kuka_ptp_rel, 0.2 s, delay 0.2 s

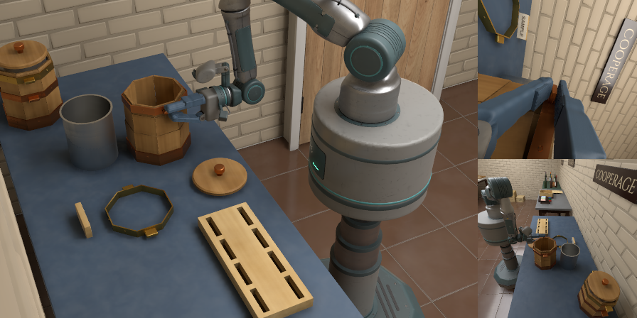R joints 38 63 127 -59 -97 84, 546 -140 195, 94 34 4, -2 -5 100, 10. Torso joints 266. Base. Camera 594 1375 1247, -12 -77 -63, -99 16 -1

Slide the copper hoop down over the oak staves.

PTP_REL {A1 0.01, A2 0.82, A3 -0.48, A4 -0.01, A5 0.00, A6 -1.11}
GRIP(0.0)
